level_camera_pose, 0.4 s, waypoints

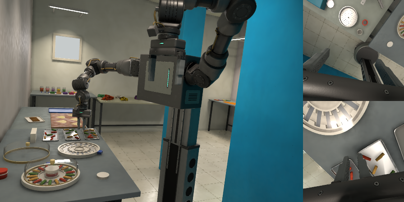R -424 412 1507, 1 100 0, -100 1 -5, 20. L 41 23 740, 0 100 0, -66 0 75, 110. Base. Camera 509, 1 13 99, 100 -9 0
R394603627501600500400501495020 L510506435500600500434500575110 B500500500

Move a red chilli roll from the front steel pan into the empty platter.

R401617658500600501402500519020
